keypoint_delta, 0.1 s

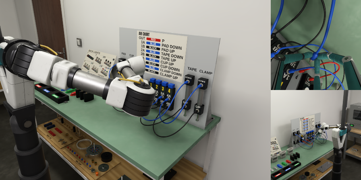R 30 526 1093, 6 89 45, -98 -3 20, 7, tips 0 -15 199, 6 6 198, -3 6 197. Base. Camera 668, 1 38 92, 100 -1 0

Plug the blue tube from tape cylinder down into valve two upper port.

R507498521521499491533500499t500518494i489485493m512486493 B500500500
